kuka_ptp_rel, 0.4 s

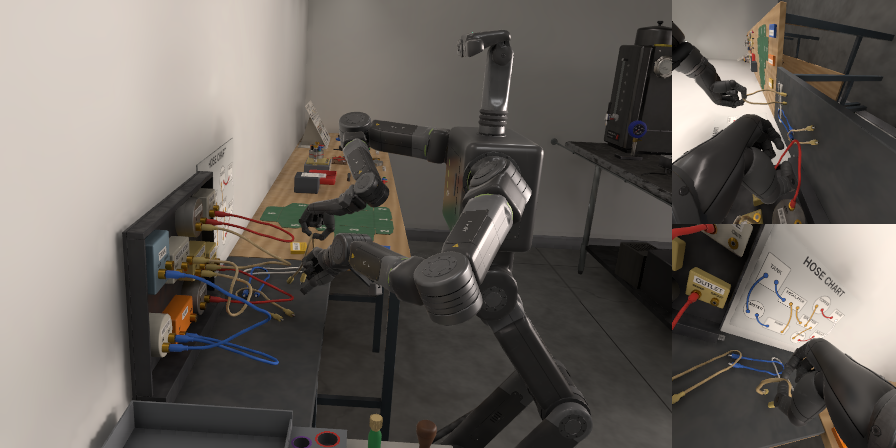R joints 95 27 -114 130 35 -105 133, 420 -115 990, 31 -6 -95, 86 -42 30, 0, tips 18 36 106, 19 53 108, 7 45 63, -10 43 56, -22 42 51. L joints 50 62 -72 125 56 -30 -49, 417 123 944, 71 -12 -70, 17 99 0, 10, tips 17 -30 107, 18 -65 108, 6 -44 74, -10 -40 66, -22 -39 60. Torso joints 350. Base. Camera 317 1442 1513, 2 -96 -29, -100 -4 4

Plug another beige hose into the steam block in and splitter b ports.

R: PTP_REL {A1 -8.00, A2 -5.08, A3 -1.39, A4 -0.62, A5 0.12, A6 -0.38, A7 6.83}
R: GRIP(0.6)
L: PTP_REL {A1 0.16, A2 0.06, A3 0.09, A4 0.16, A5 0.12, A6 -0.16, A7 0.06}
L: GRIP(9.5)
SET_torso({t1 -1.4})
